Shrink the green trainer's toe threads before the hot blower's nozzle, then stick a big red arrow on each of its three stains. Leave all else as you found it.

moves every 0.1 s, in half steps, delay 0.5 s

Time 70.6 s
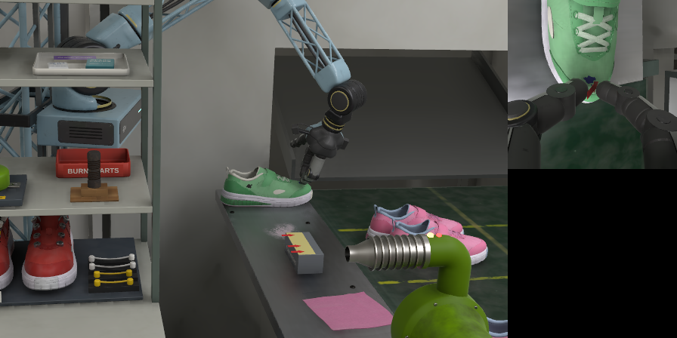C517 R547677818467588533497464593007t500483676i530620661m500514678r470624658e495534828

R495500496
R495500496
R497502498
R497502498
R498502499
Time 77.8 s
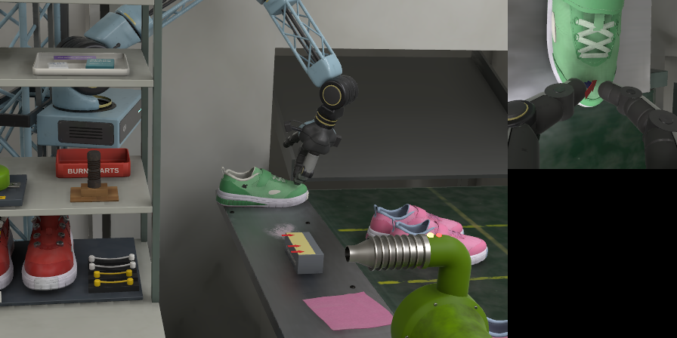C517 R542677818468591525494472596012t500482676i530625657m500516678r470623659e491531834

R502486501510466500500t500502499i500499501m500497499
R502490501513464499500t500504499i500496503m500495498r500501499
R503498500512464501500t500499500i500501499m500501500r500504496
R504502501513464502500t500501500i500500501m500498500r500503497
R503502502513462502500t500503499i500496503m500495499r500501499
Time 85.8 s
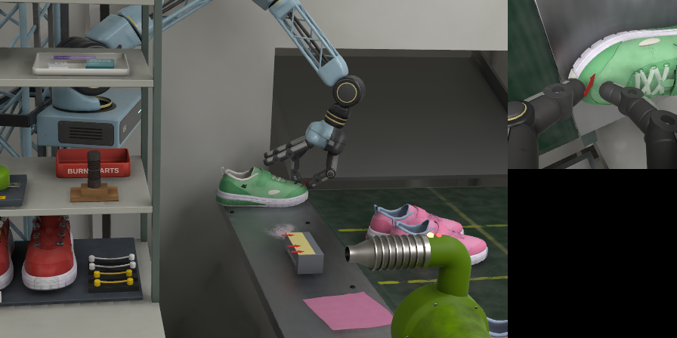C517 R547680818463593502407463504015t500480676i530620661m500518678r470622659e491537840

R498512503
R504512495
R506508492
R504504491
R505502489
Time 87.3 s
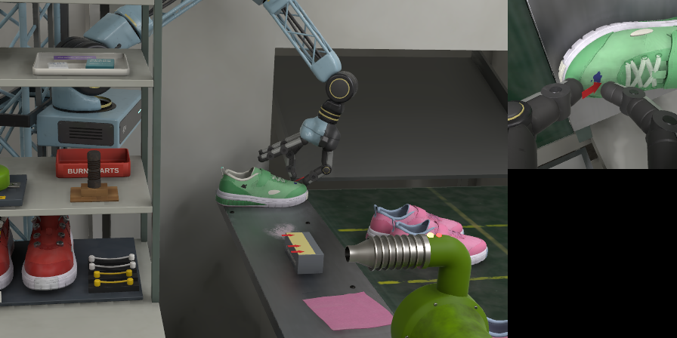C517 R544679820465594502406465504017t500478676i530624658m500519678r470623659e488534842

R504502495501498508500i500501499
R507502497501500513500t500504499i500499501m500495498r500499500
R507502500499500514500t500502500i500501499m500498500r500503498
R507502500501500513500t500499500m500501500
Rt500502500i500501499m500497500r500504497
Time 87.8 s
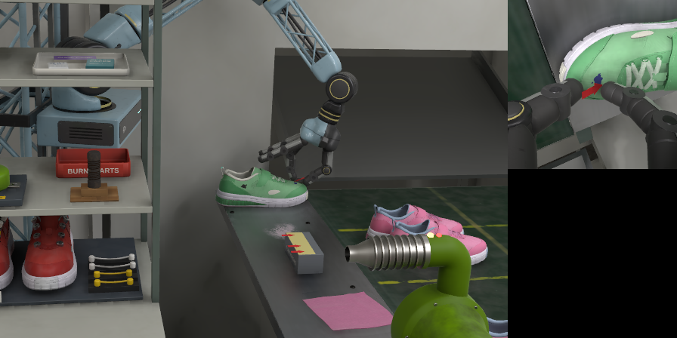C517 R544679820465594502406465504017t500478676i530624658m500519678r470623659e488534841

Rt500500501i500502498m500501501r500503497
Rt500499501m500501501r500502498
Rt500503499i500501498m500497499r500500499
Rt500501500i500503497m500500501r500501499
Ri500503497m500499500
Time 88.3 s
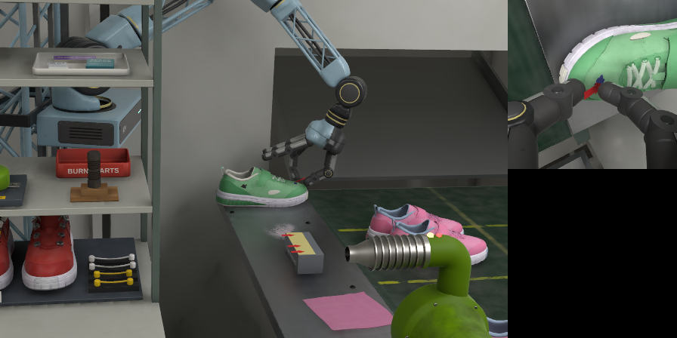C517 R546680819457590502410456503013t500480675i530623659m500517677r470621660e493540840

R500500500499500502500t500503499i500503498m500496499r500498502
Rt500500501i500504496m500499500r500501500
Rt500501500m500498500
Rt500503499i500500499m500495498r500498502
R498500499500500497500t500507497i500492506m500490496r500493506
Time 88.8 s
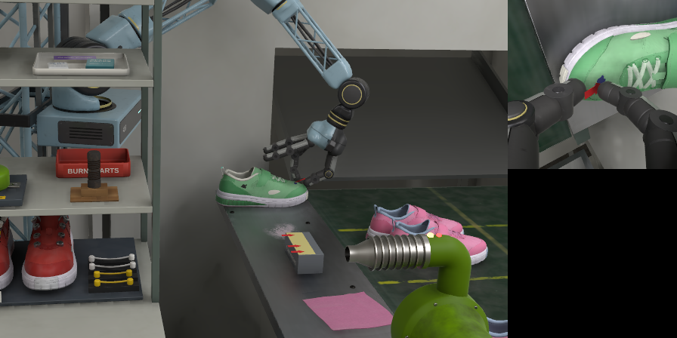C517 R546680819456590502410456503010t500482675i530620661m500515677r470623658e493540840

R497500500500500490500t500501500i500501499m500502501r500501499
R496500499500500483500t500496501m500508502
R500504500500500483500t500494502i500505496m500509503
R504506498499500487500t500495501i500503498m500507501r500502498
Rt500498500m500502500
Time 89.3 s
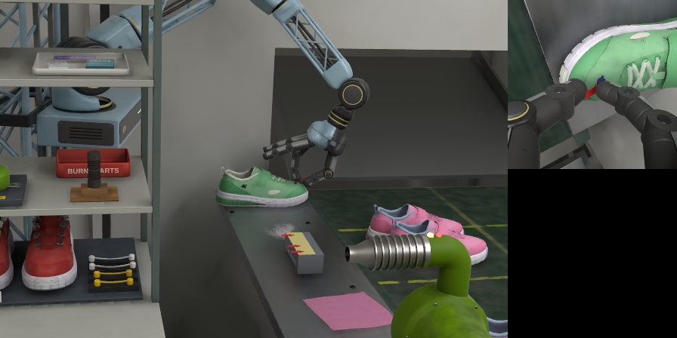C517 R546680819455589502411455504007t500483676i530623658m500513677r470624657e494541840

Rm500499500
hold
hold
hold
Rm500498499
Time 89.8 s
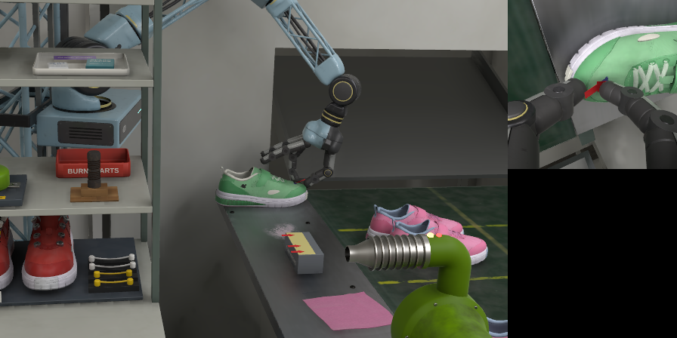C517 R546681819465594501406465504015t500481676i530625657m500518678r470625657e490536841

R500496500t500496500m500502499
R500484500t500493500m500507499
R500472500500504500500t500490500m500511500
R500466500499510502500t500488500m500512500
R500470503496520502500t500487500m500512500
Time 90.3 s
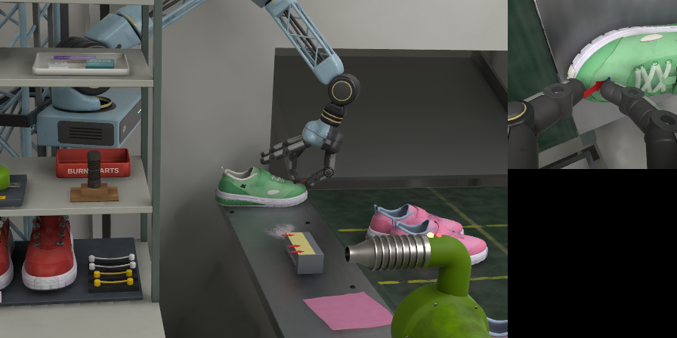C517 R546681819466594501406466504015t500480676i530625657m500519678r470625657e490536841

R499480504492530504500t500487500m500512500
R499490504492536504500t500487500m500512500
R499494502492538504500t500488500m500512500e503504500
R498492503494540505500t500488500m500512500
R498490503493538507500t500487500m500512500
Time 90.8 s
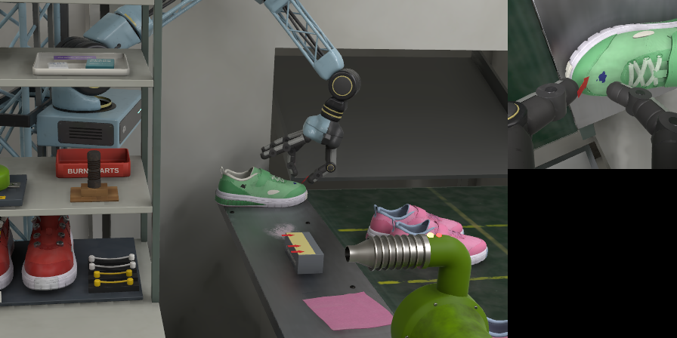C517 R546676819466594502406465507032t500472676i530625657m500527678r470625657e488533841

R499492504492538504500m500509500
R499492504492538504500
R498492503492540504500
R498496503492540504500
R498500503492538504500
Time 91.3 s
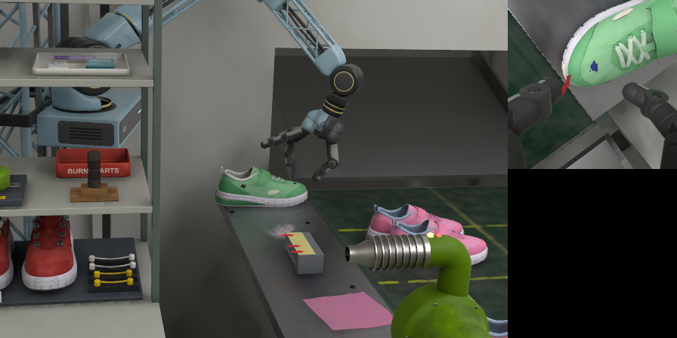C517 R546673820464593507414464537067t500454676i530625657m500544678r470625657e487533842

R496500505494536505500
R498502503494538505500
R499504502492538504500
R498504503491538506500
R498502506492540504500
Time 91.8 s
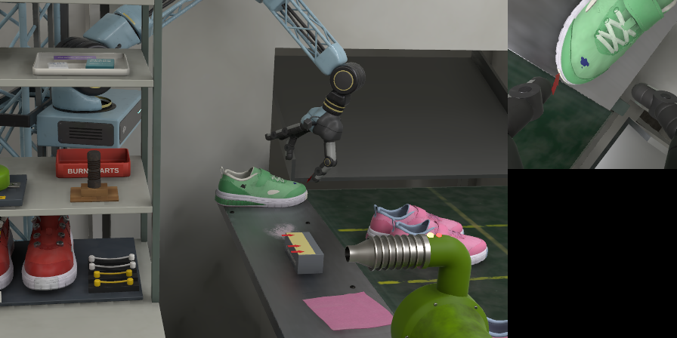C517 R546671822464592513434465567085t500445676i530625657m500553678r470625657e487534844

R498502503492540504500
R498502503492538504500
R498504503494532505500
R498502503495524504500
R499500502497516500500
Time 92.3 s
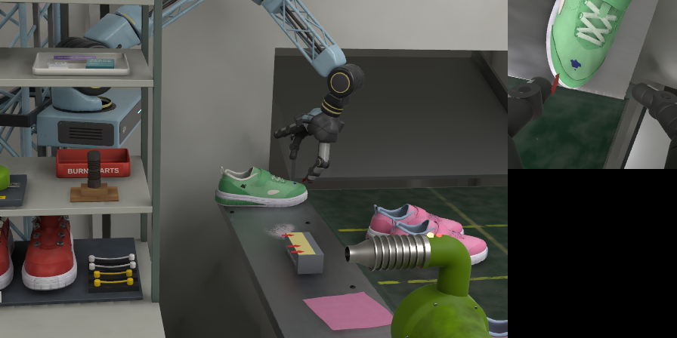C517 R545671823465592519462468587085t500445676i530625657m500553678r470625657e486536846

hold
R500500500500502500500
hold
hold
Re504492488
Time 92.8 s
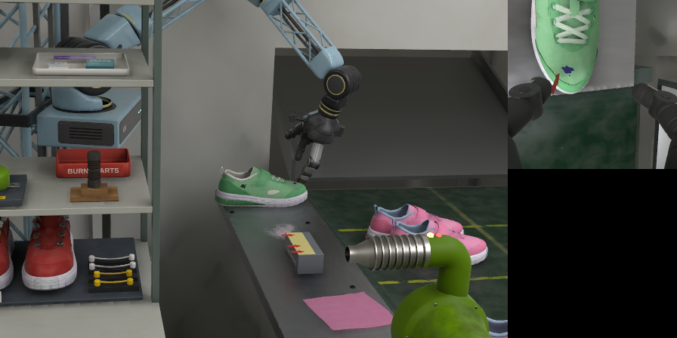C517 R545672824468592523492473596085t500445676i530625657m500553678r470625657e486537848

Re505478469
Re508468454
Re509468450
Re509470447
Re509474447
Re507474449
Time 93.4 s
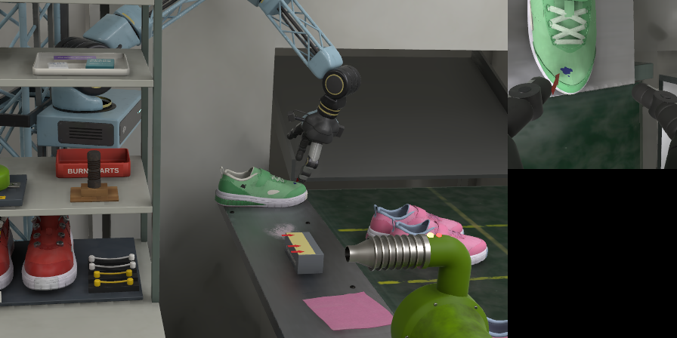C517 R545672824468592524495474596085t500445676i530625657m500553678r470625657e485536847

Re509476450
Re509478450
Re508482451
hold
Re502494484
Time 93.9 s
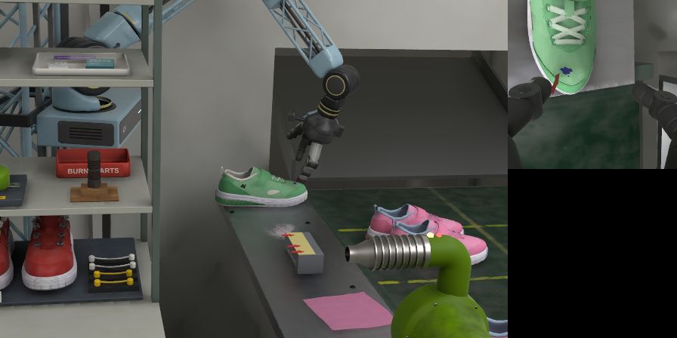C517 R545672824468592524495474596085t500445676i530625657m500553678r470625657e488528835

hold
hold
hold
hold
R501498508
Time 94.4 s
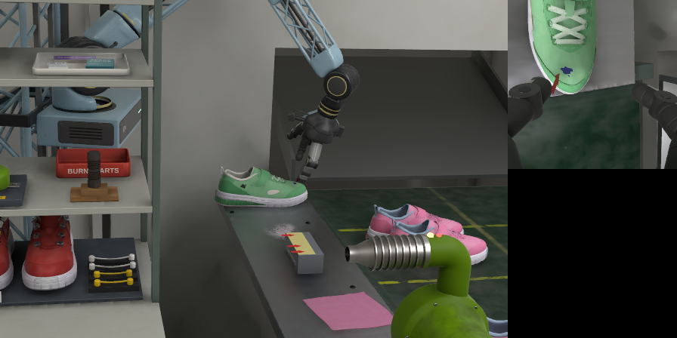C517 R545672824469592523495474596085t500445676i530625657m500553678r470625657e489524824

R503498520
R499500522
R495506516
R494510508
R496512502
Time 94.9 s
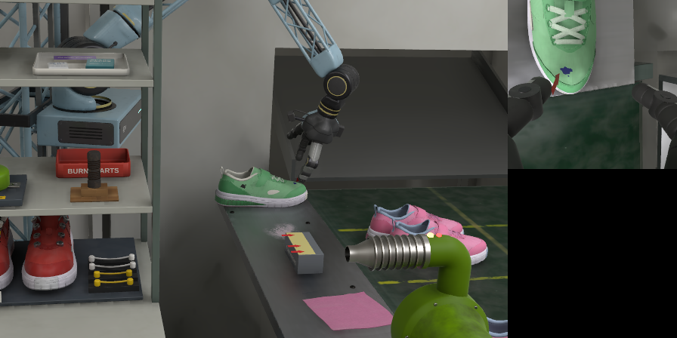C517 R545672824469592524495474596085t500445676i530625657m500553678r470625657e490523823

R495510494497498500500
R492508487493498500500
R491510486490496497500
R489514487487496498500
R489516487487496498500
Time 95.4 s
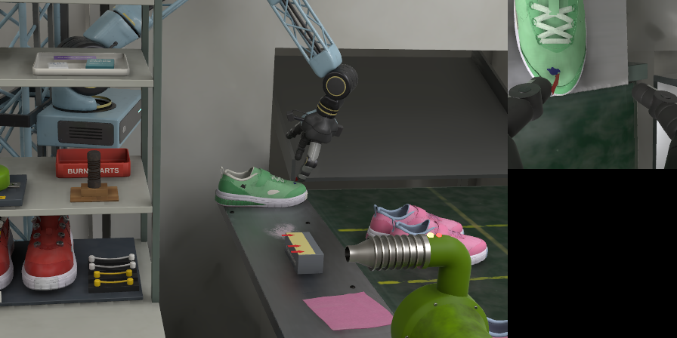C517 R544673828469592524495474596085t500445676i530625657m500553678r470625657e489524825

R490518490485496497500
R491518491485496497500
R491520496486496499500
R492520497488496499500
R494518498488496499500
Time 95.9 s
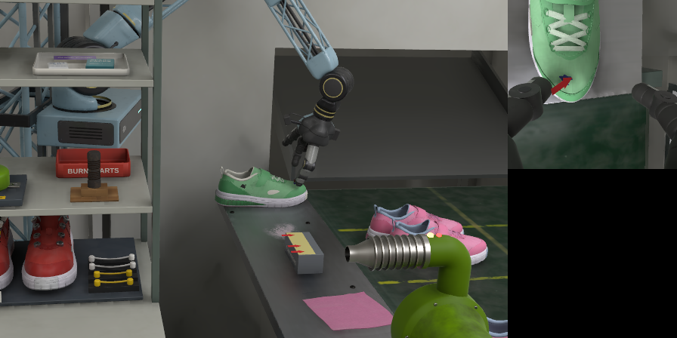C517 R542677825469594516493481598085t500445676i530625657m500553678r470625657e488525828

hold
hold
hold
hold
hold
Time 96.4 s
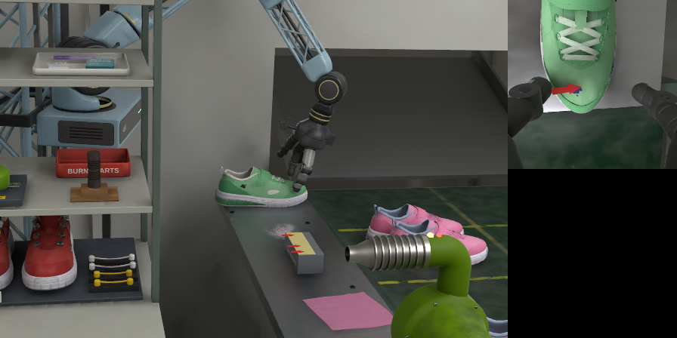C517 R540681823470595504489493599085t500445676i530625657m500553678r470625657e487528836

hold
hold
hold
R498504499498500499500
R498506499496498499500e494508518
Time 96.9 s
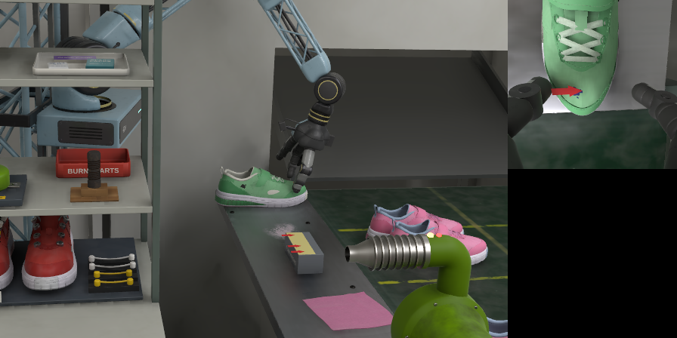C517 R540682823470595502488495599085t500445676i530625657m500553678r470625657e486529838

R497506500496498499500e492514529
R499506502496498499500e491514530
R497504500e495510521
Re499504509
hold
